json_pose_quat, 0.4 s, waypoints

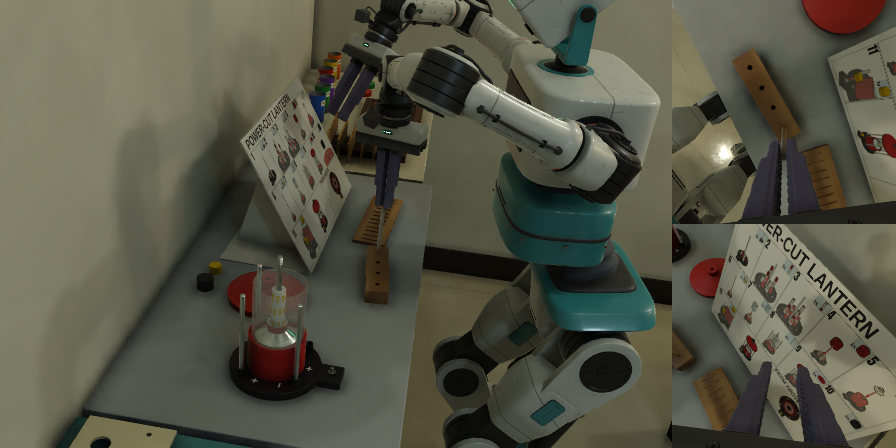R 470 -221 241, 43 32 -85, 60 -80 0, 30. L 367 3 148, 0 0 -100, 92 -39 0, 7. Base. Camera 475 1348 819, -1 -88 -48, -100 -3 7
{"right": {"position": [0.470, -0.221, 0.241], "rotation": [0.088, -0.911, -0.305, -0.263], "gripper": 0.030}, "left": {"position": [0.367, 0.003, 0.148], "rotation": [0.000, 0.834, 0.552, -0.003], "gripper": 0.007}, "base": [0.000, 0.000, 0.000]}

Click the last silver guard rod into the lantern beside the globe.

{"left": {"position": [0.367, 0.003, 0.156], "rotation": [0.001, 0.832, 0.555, 0.002], "gripper": 0.000}, "base": [0.000, 0.000, -0.001]}
